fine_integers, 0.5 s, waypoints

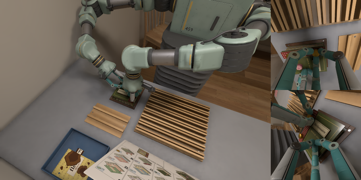R 418 -243 48, -5 74 -67, 5 -66 -75, 0, tips 0 -10 146, 7 1 145, -6 1 145. L 460 -161 55, 0 0 -100, 90 43 0, 15, tips 0 15 147, 14 -8 146, -14 -7 146. Base. Camera 770 4 588, -53 -26 -81, -47 88 2
41832,-24311,4751,-22992,-815,313,0,0,-1018,14641,663,120,14481,-636,103,14501,46030,-16058,5504,-16731,-26573,-5,1519,0,1549,14666,1358,-781,14634,-1381,-732,14644,0,0,0

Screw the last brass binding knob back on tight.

41791,-24298,4505,-23098,-703,375,63,0,-685,14475,377,202,14441,-356,409,14493,46058,-16072,5606,-29121,-11894,-38,118,0,453,14155,64,-37,13942,57,57,13853,-26,-16,0
